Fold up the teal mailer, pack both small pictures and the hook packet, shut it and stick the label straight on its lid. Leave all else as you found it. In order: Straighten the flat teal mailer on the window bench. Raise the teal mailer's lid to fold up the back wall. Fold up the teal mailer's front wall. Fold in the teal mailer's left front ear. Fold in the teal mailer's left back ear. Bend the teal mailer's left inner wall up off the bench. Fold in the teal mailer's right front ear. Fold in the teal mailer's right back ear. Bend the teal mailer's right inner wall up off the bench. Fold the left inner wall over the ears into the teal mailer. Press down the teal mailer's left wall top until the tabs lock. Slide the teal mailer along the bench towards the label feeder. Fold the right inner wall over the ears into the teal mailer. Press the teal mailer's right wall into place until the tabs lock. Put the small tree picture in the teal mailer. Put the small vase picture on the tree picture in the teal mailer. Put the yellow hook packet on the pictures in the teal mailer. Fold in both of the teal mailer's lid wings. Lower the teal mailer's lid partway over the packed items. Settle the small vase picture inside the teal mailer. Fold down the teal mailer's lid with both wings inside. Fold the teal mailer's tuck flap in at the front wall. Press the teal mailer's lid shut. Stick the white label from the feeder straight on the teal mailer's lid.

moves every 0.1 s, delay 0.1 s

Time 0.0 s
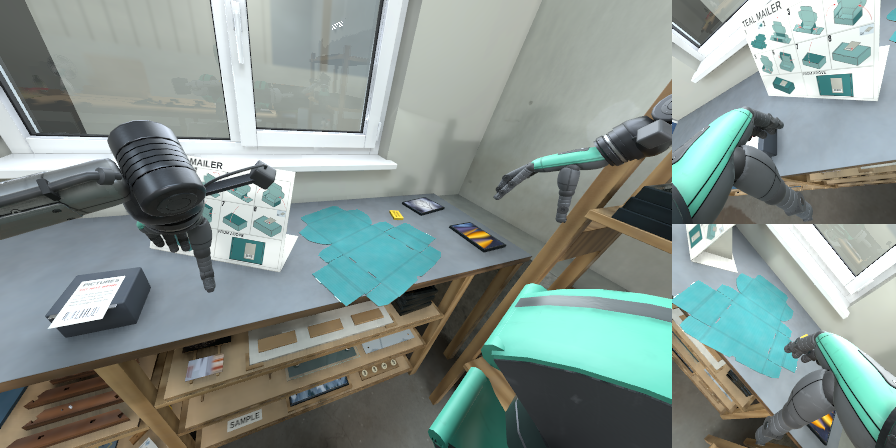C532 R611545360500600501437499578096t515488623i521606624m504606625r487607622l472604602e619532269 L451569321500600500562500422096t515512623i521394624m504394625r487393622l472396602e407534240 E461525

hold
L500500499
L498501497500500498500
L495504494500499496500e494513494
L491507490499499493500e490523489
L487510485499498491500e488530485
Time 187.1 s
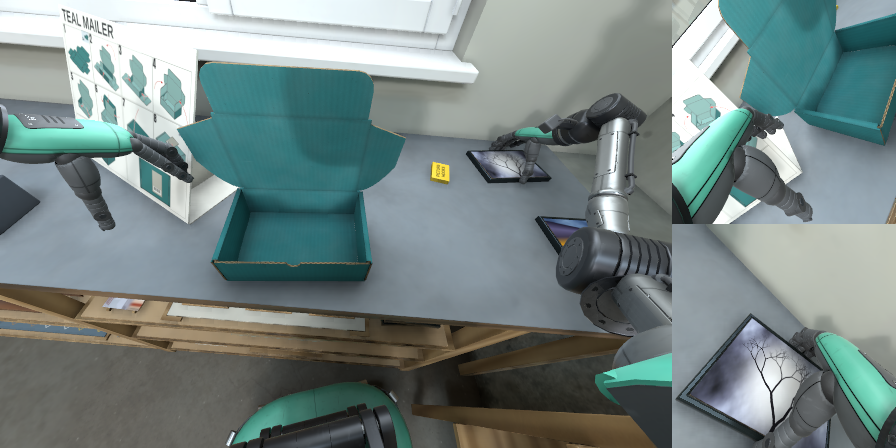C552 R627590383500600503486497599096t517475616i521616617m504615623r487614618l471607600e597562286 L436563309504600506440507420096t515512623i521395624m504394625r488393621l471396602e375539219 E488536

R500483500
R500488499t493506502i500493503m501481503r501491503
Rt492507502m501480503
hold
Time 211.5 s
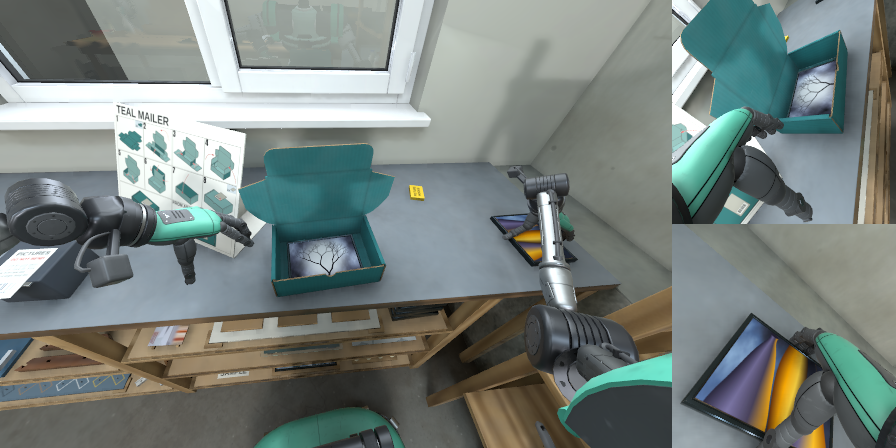C546 R645616359503600500599497513096t515472613i521619616m504619618r487620614l471616594e589585277 L450589313505600505430507429096t515512623i521395624m504394625r488393621l471396602e377551228 E488536

Rt500497498m500494504r500494504l500495504
Rt500507504i500496502m500499500
Rt500518509i500490505m500499500r500498500
Rt500526511i499486506m500497500r500497501
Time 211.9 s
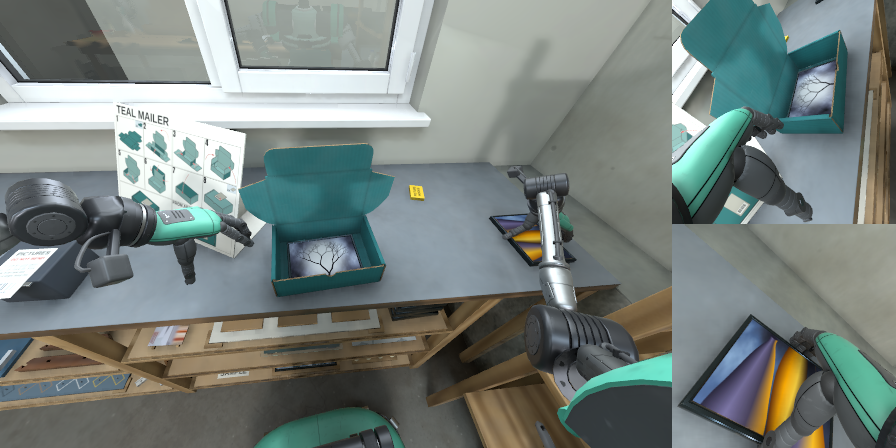C546 R645616359503600500599497513096t516471613i521618617m504616620r487615617l471611598e589585277 L450589313505600505430507429096t515512623i521395624m504394625r488393621l471396602e377551228 E488536

Rt500522509m500494501
Rt500522507i500486505m501491502r501496501l500498502
Rt499521507r501495502
hold
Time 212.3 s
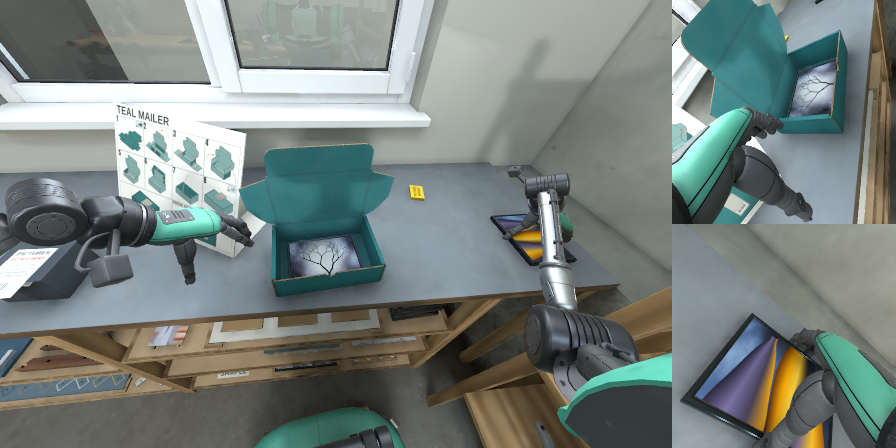C546 R645616360503600500599497513096t517477617i521617617m504617619r487617616l471610599e589585277 L450589313505600505430507429096t515512623i521395624m504394625r488393621l471396602e377551229 E488536

Rt497519506i500484506m500490502
hold
R500498500
R500492500
R500486501
R500483500t497518506r501494502
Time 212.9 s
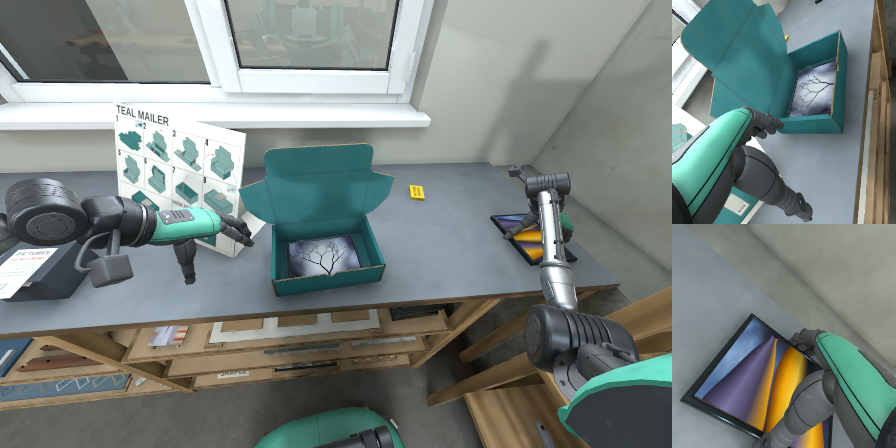C546 R645615359503600500599497513096t516477617i521617617m504617619r487617616l472608600e589585277 L450589313505600505430507429096t515512623i521395624m504394625r488393621l471396602e377551228 E488536

R500485500
hold
R500497500
hold
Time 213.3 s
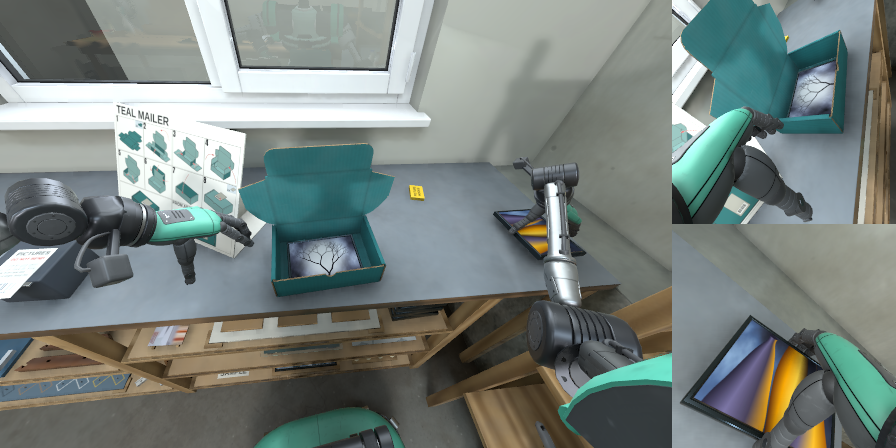C546 R645610359503600500599497513096t516476617i521617617m504617619r488617616l472608600e590584278 L450589313505600505430507429096t515512623i521395624m504394625r488393621l471396602e377551228 E488536

hold
Rt497518505m501490502
hold
R500499500
hold
R500498499t497516505i499483506
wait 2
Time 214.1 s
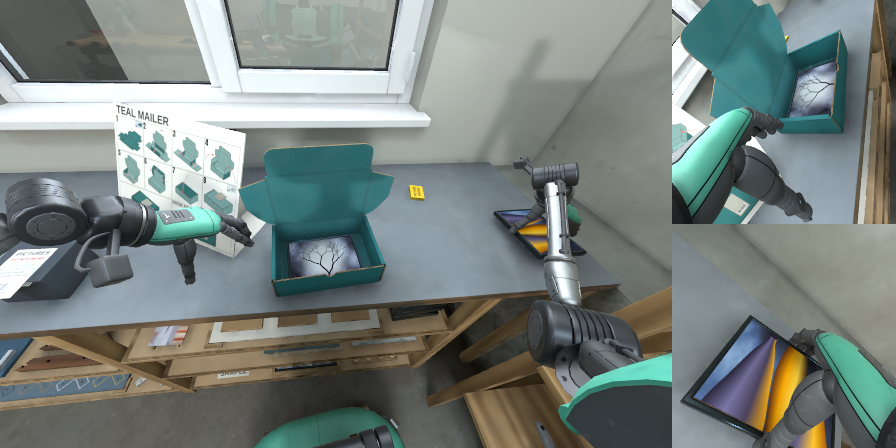C546 R645609359503600500599497513096t516477617i522617617m504617619r488617616l472608600e589584278 L450589313505600505430507429096t515512623i521395624m504394625r488393621l471396602e377551228 E488536

R494481499500497500500e505498499
R487464499500494500500t496515505m501489503
R475464496500488500500
R463477494500483501500
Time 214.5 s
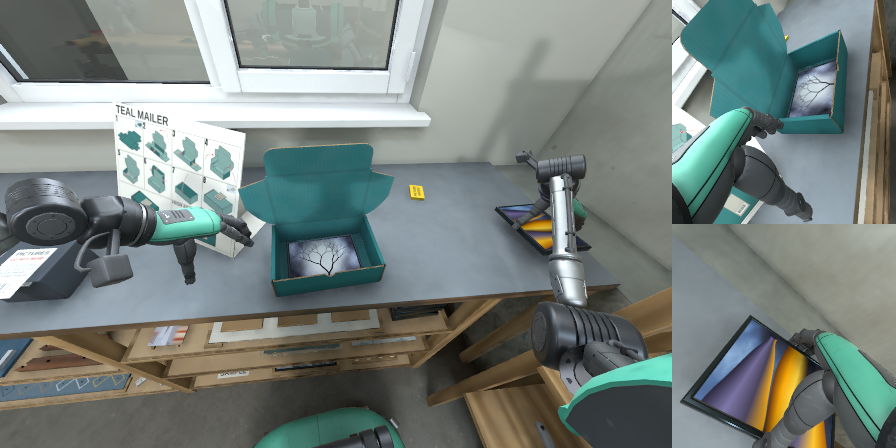C546 R643602359503600501599497517096t516477617i521617617m504617619r488617616l472608600e591584277 L450589312505600505430507429096t515512623i521395624m504394625r488393621l471396602e377551228 E488536

R457487493499480501500
R457490493499480501500
R457493492500480501500
R457494492500480501500t497515504m500490502r500494502
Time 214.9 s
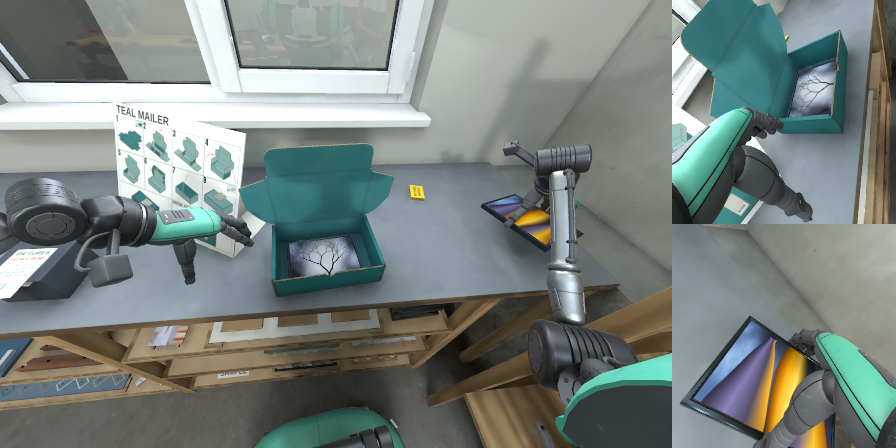C546 R627595357503600501591497541096t515476617i521617618m504616620r488617616l472608600e589589272 L450589313505600505430507429096t515512623i521395624m504394625r488393621l471396602e377551228 E488536

R458495490499480501500
R458496489499480502500
R459498488500480502500e497509483
R460499487500480501500t497513504i500482506m501489503
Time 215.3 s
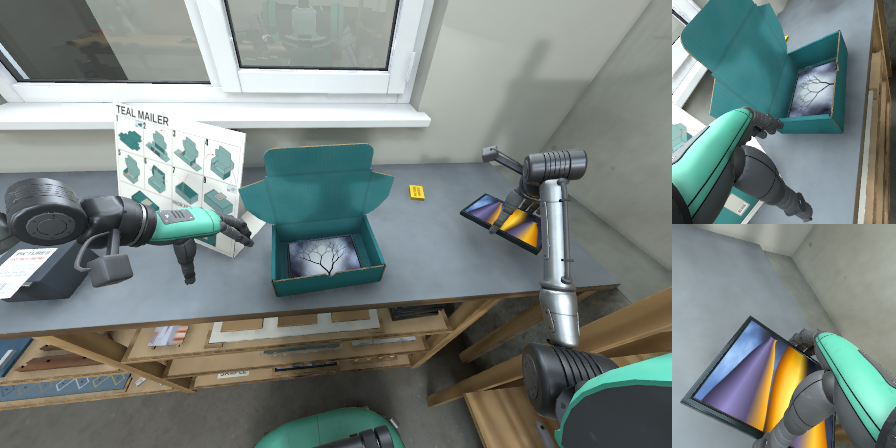C546 R610593353502600501576498565096t516477617i521617617m504617620r487617616l472608600e586594265 L450589313505600505430507429096t515512623i521395624m504394625r488393621l471396602e377551228 E488536

R461499486499480501500
R460499485499480501500
R460499485499480501500
R459499486499480501500t496512503
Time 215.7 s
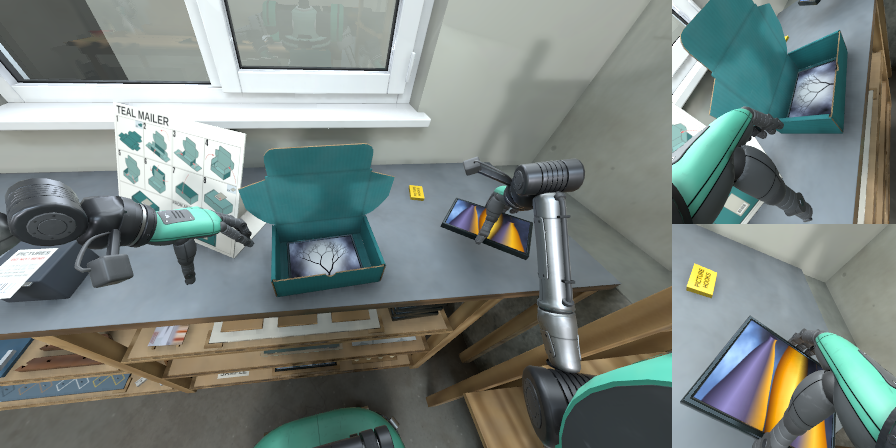C546 R593593347501600501555498584096t516477617i522617617m504617620r487617616l472608600e585597258 L450589313505600505430507429096t515512623i521395624m504394625r488393621l471396602e377551228 E488536

R457499486500480501500
R454500486500480501500
R451499487500482501500
R449499489499483501500
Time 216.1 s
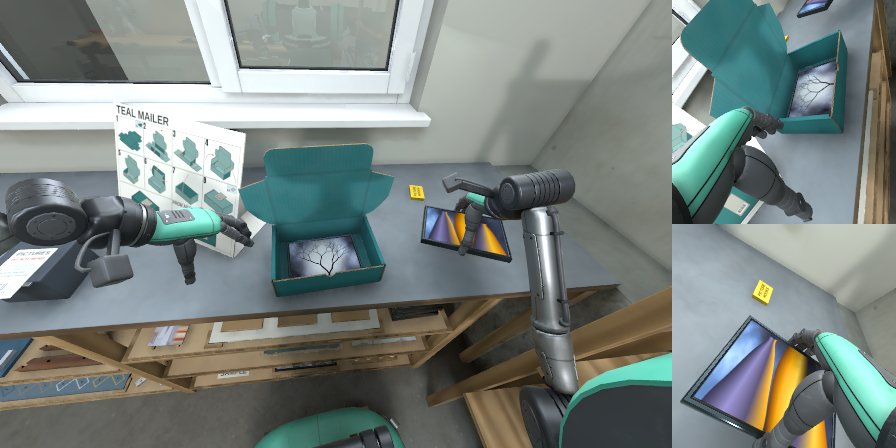C546 R576593341501600501529499596096t516477617i522617617m504617620r487617616l472608600e583600253 L450589313505600505430507429096t515512623i521395624m504394625r488393621l471396602e377551228 E488536

R448499491499485501500
R447499492500487501500i499481506r501492503
R447499492501489501500
R447498492502490501500
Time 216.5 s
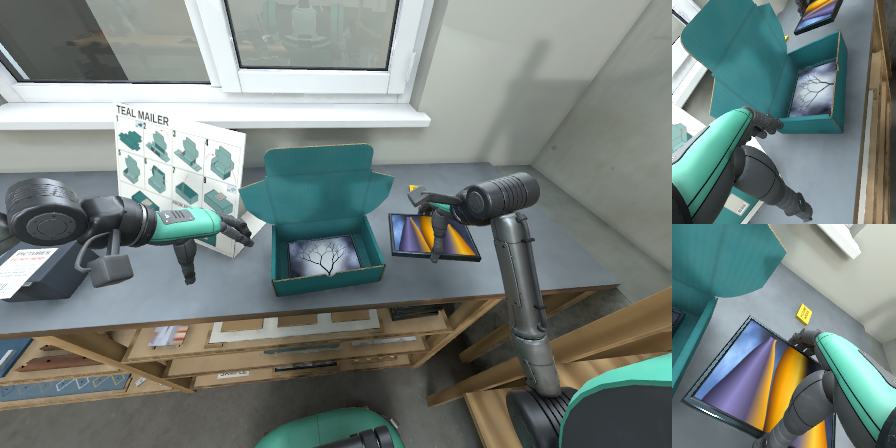C546 R554594337501600500507500600096t516477617i522617617m504617620r488617616l472608600e579601254 L450589313505600505430507429096t515512623i521395624m504394625r488393621l471396602e377551228 E488536

R447498492502491501500
R447498493503493500500
R448497494504494501500
R448497495506494501500
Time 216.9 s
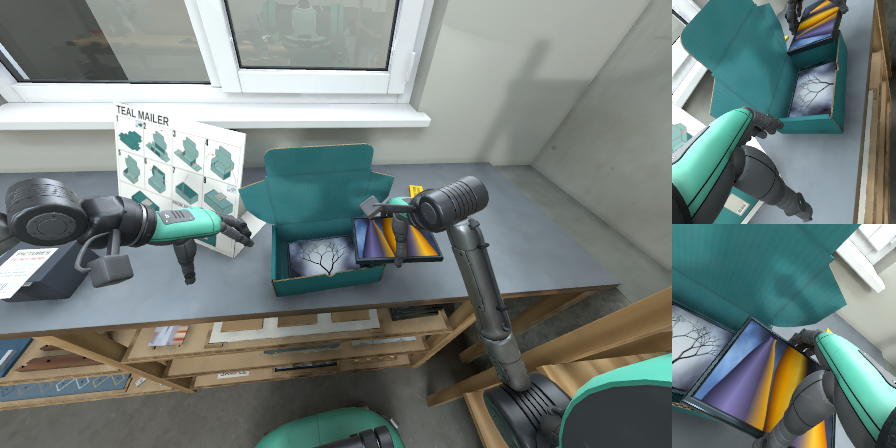C546 R533593334500600503495497600096t516477617i521617617m504617620r488617616l472608600e573602258 L450589313505600505430507429096t515512623i521395624m504394625r488393621l471396602e377551228 E488536

R447497496509494502500
R447496498512494502500
R448496499513494502500
R451495499513495502500e488501504
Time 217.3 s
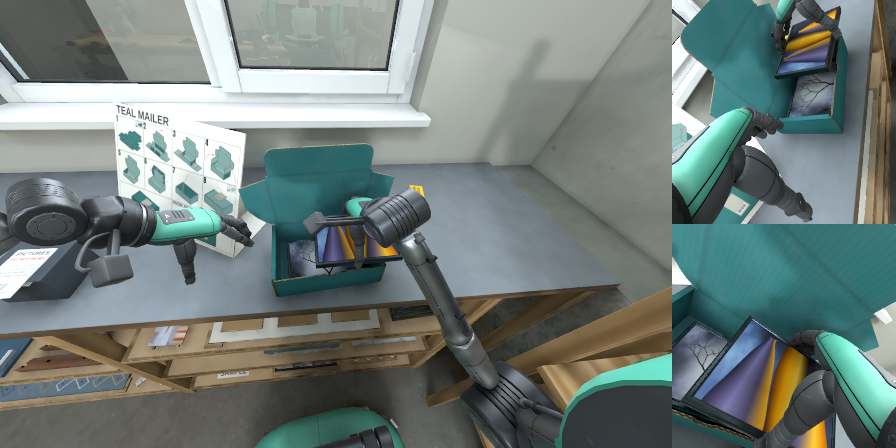C546 R511592333498599515487485598096t516477617i521617617m504617620r488617616l472608600e565603260 L450589313505600505430507429096t515512623i521395624m504394625r488393621l471396602e377551228 E488536

R468497499509497502500
hold
R500499500t495511504i500480507m501488503r500491503
hold
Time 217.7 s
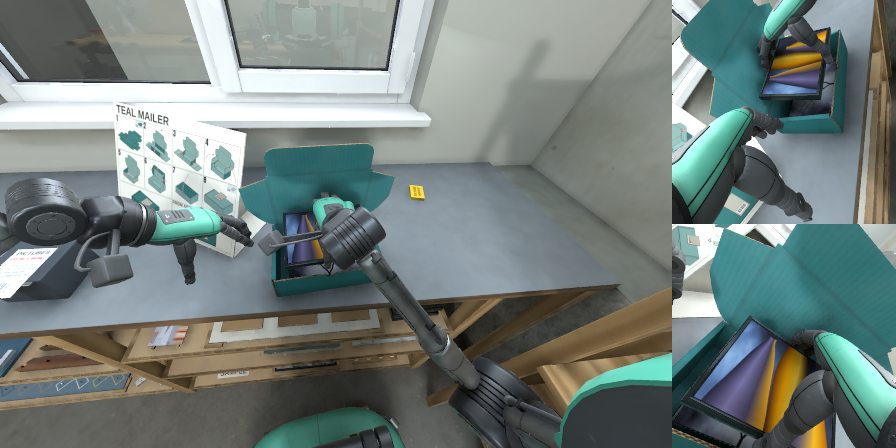C546 R497591333496596527483472594096t516477617i521617617m504617620r488617616l472608600e562603261 L450589313505600505430507429096t515512623i521395624m504394625r488393621l471396602e377551228 E488536

hold
hold
R500505502501499500500i499483506m501491502r500494503
R500511503501498501500
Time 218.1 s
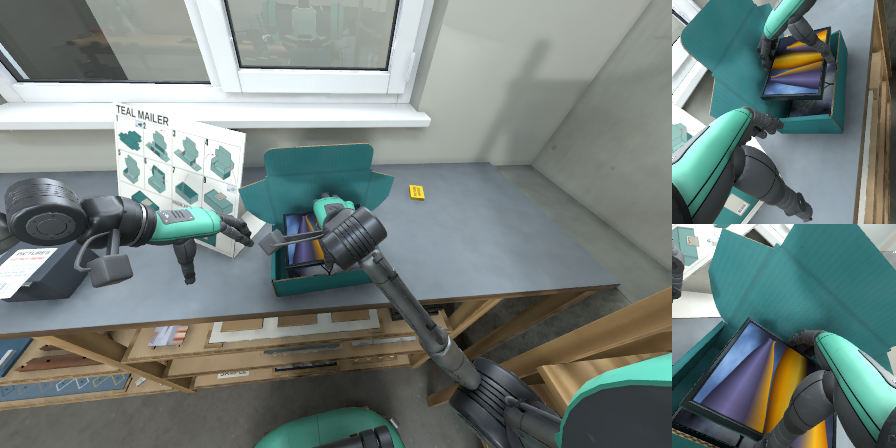C546 R498591333495596527483472595096t515475617i522616618m504616621r488616616l472608600e562603261 L450589313505600505430507429096t515512623i521395624m504394625r488393621l471396602e377551228 E488536

R500514504501498501500
R500514503t498513504i499482505r500491503 L502500500500501500500
R500514501501499500500 L511500504500505500500
R500514499 L521500508500510500500
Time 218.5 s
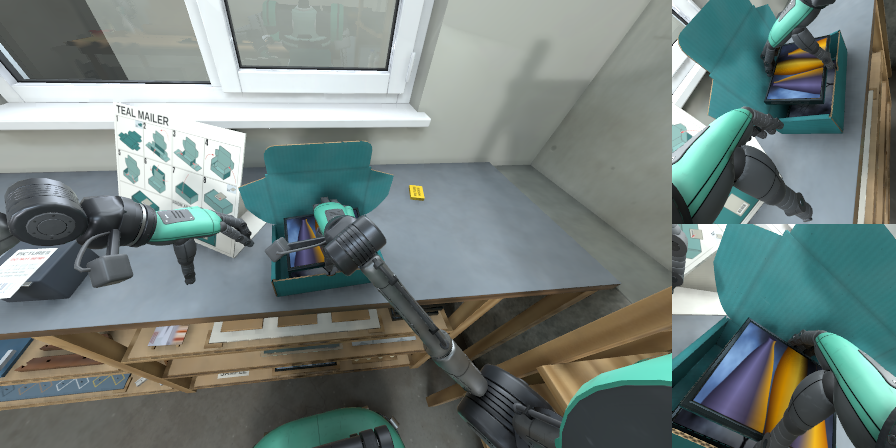C546 R497596335494596529481471594096t515475617i522616619m504616621r488616617l472608600e565603258 L450589313505600505430507429096t515512623i521395624m504394625r488393621l471396602e377551229 E488536

R500513498499500500500 L527500511500513500500
R501513498498500499500 L527501511500514500500
R500513498497500499500 L527501511500514500500
R500513499496500499500 L526504510500513500500e515508528
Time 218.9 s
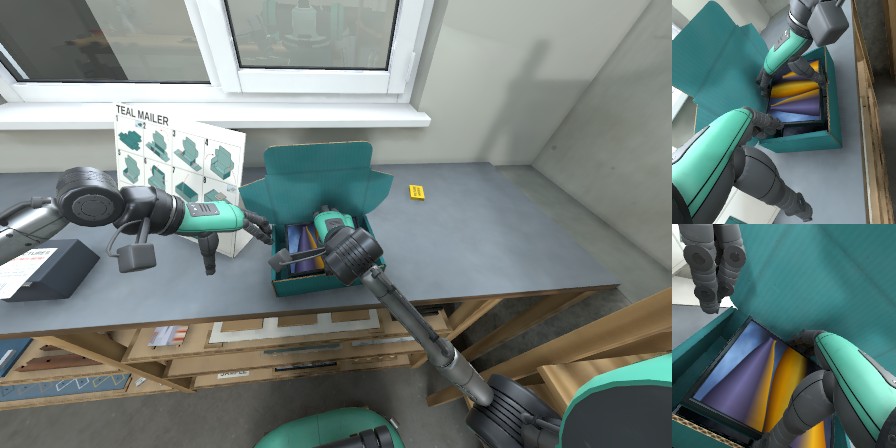C546 R497602334494596528480472594096t516476617i522616618m504616620r487615617l472608600e567604255 L459590316506600504419507442096t515512623i521395624m504394625r488393621l471396602e382557239 E488536

R500512500494500499500 L521518508500509500500
R500510501493500499500 L514533504
R499508502494500499500 L507531501
R499508501494500499500 L502518500
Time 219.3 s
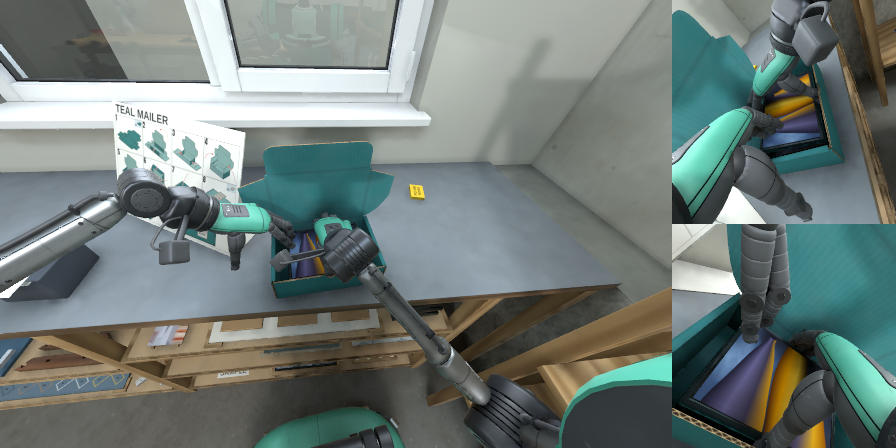C546 R497606334496598520480479596096t516476617i521616618m504616621r487615617l472608600e566604255 L468596319506600503412506453096t515512623i521395624m504394625r488393621l471396602e387561247 E488536

R500509501494500498500 L500510500
R500509501494500498500 L500510500
R500507501495500499500 L501513500
Rt501510504i500486505m500493501r501493502 L501516500
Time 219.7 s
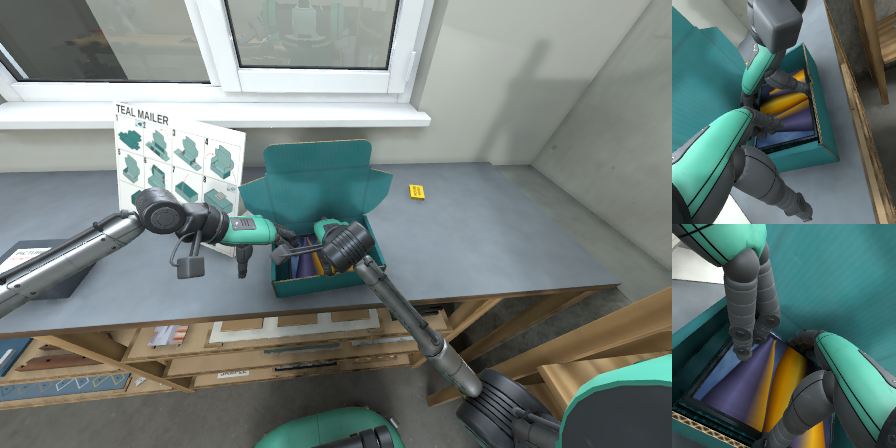C546 R497610335498599513480487597096t516476617i521616618m504616621r487616617l472608600e563604257 L469603320506600503412507453096t515512623i521395624m504394625r488393621l471396602e388564246 E488536

R500502500t498503501i500495502m500498500r500498501 L501513500
Rt500499500i500501500m500501500r500501500 L501509500
Rt501498499i500501499m500501499r500501499l500501499 L500505500
Rt503497498i500501499m500502498r500501499l500502498 L500505500
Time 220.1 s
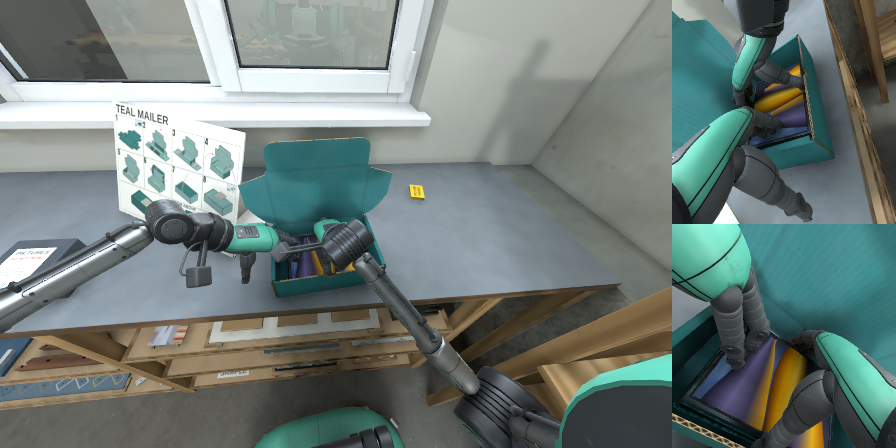C546 R497610335498599511480489597096t517476617i522618617m504617620r487617617l472608600e563603258 L469608320506600503412507453096t515512623i521395624m504394625r488393621l471396602e389565246 E488536

Rt501497497i500501498m500502497r500502498l500503497 L500506500
Rt503494495i500503497m500504496r500503497l500504497 L500507500
R500500500500500500500t499493495i500502498m500504497
Rt499491494i500501500m500506497r500502499
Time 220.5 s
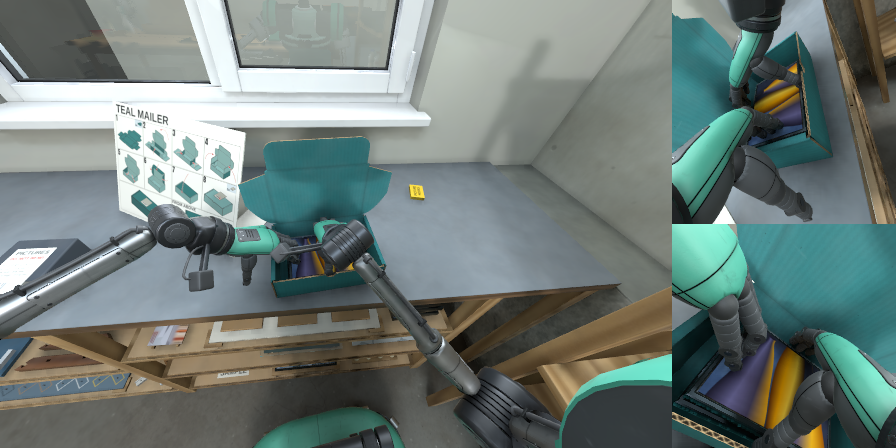C546 R497611335498599511479489597096t517477617i522620615m504617618r487619614l471611597e563604258 L469610320507600504412508453096t515512623i521395624m504393625r488393621l471396602e389566245 E488536

Rt498489493m500507497
Rt498494496i499500500m500502499r500496502l500501499
R500499500500500500500t498498499i499499500m500501500r500495503l501500500 Lm501501501
R501495500505500501500m500501500 Lm501502501
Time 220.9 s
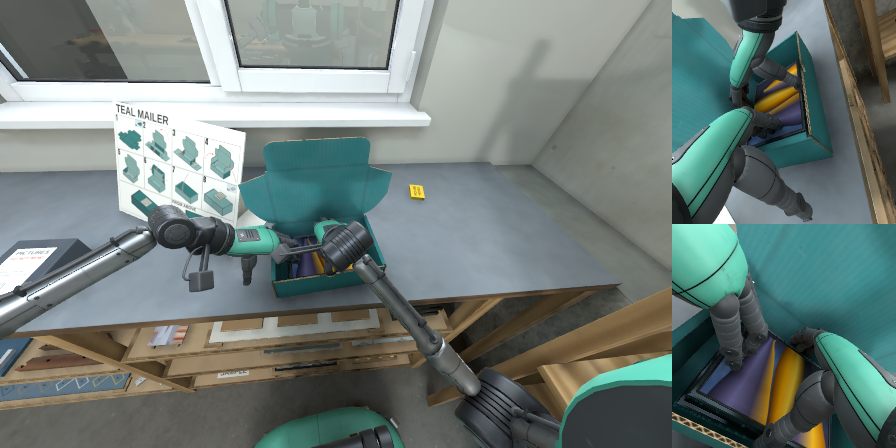C546 R497611335498599511480489597096t516477617i521620615m504616618r487619614l471613596e563604257 L469610320507600504412508453096t515512623i521395624m504393625r488393621l471396602e389566245 E488536

R501490499510501502500t499499499i500499500m500501500r500497502l500499501
R502484499513502503500t500503501i500497502m500503498r500505496l499505495
R501481499513502502500t500497498i500501500m500506497
R501478500510501502500m500505498
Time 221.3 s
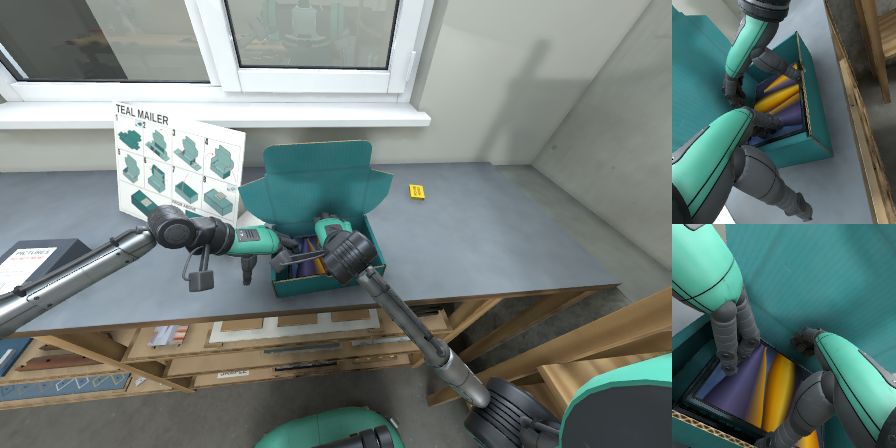C546 R498606335495597525482475595096t515478617i521618616m504618617r487618614l471615594e566604255 L469610320507600504412508453096t515512623i521395624m504393625r488393621l471396602e389566245 E488536

R500484501506500501500l500501499
Rt500498499m499503499l501500501
Rm499503498
Rl500501500 L500500500500500500500m500503501
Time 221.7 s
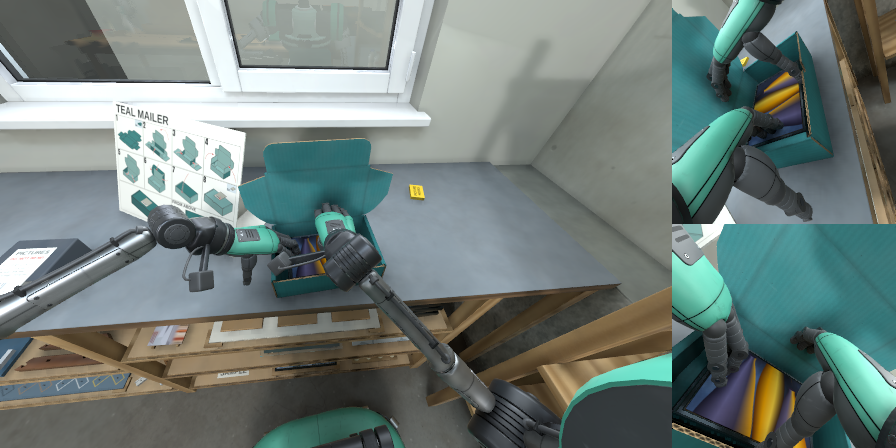C546 R498601335494594532483467593096t515473614i521620615m504620617r487622612l471618591e567604254 L469610320507600504412508452096t515512623i521395624m504393625r488393621l471396602e389566245 E488536

hold
Lm500503500
hold
Rl500501499
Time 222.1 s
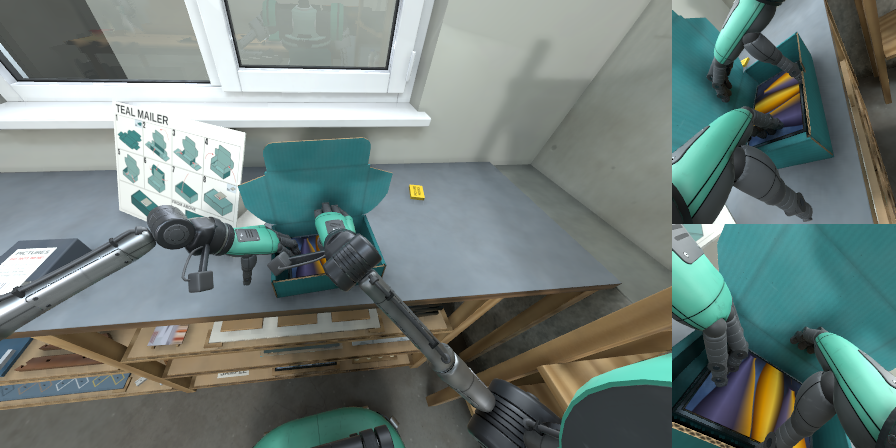C546 R498601335494595532483467593096t515473614i521620615m504621616r487622612l472617592e567604254 L469610320507600504412509453096t515512623i521395624m504395625r488393621l471396602e389566245 E488536

Rm500503499 Lm500501500
hold
R500497500 L500501500
R500492501501500501500 L500502500499500501500m500499500
R500484502502500501500 L498493499498500502500
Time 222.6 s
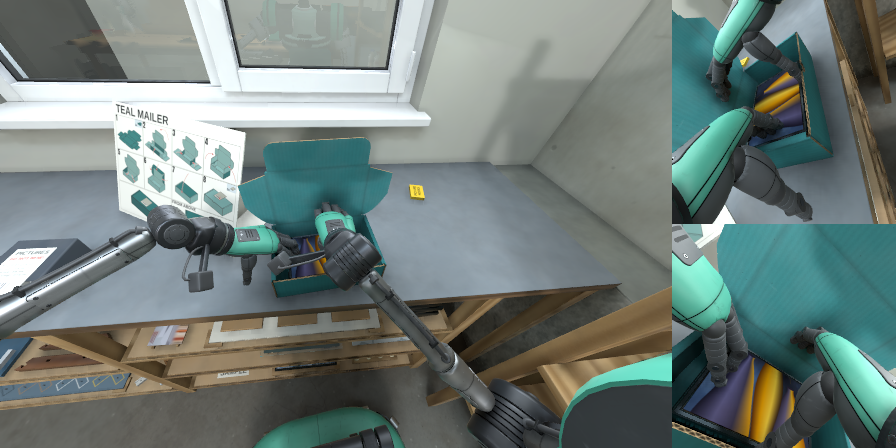C546 R498600335494594532483467593096t515473614i521620615m504622616r487622612l472617592e567604254 L469610320507600504412508453096t515512623i521395624m504395625r488393621l471396602e389566245 E488536

R500477503 L496477498
R500473503496500499500m500501500e488495522 L491463498500499500500
R500474500489500498500e485490535 L485460496500497500500
R500480498487500497500e487489534 L477466492500493500500
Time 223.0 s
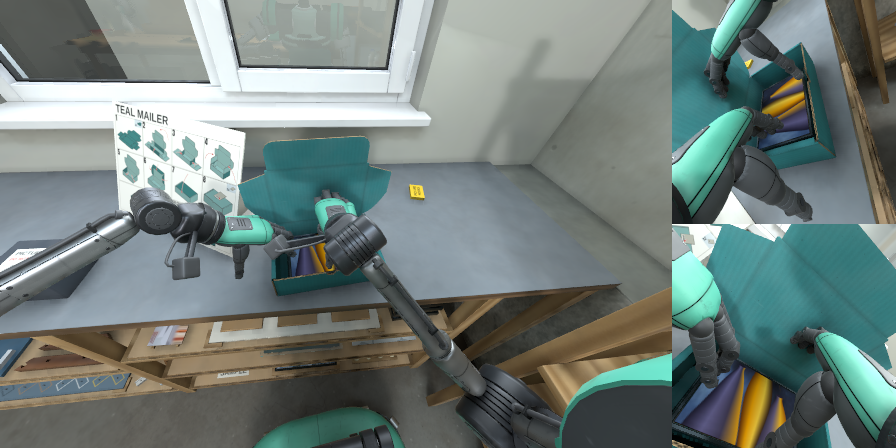C546 R498591336494595530483469594096t515473614i521620615m504622616r487622612l472617592e564603258 L467600319506600503413507451096t515512623i521395624m504394625r488393621l471396602e387563245 E488536

L471476489500488500500
R500497499 L467484487500483500500
Rm501500500 L467489485500482500500
Rm500499500 L474491488500485500500
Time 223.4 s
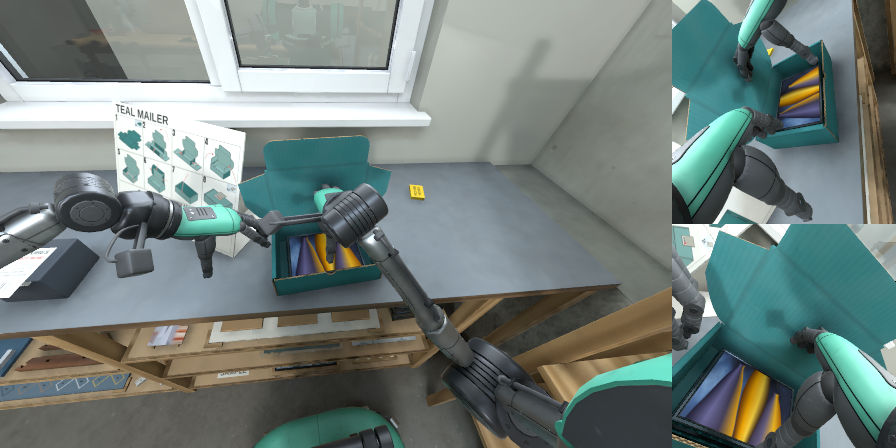C546 R498588335496598521482479596096t515473614i521620615m504623616r487622612l472617592e560600267 L455591315505600504423507436096t515512623i521395624m504394625r488393621l471396602e381556236 E488536

L487496494
hold
hold
hold
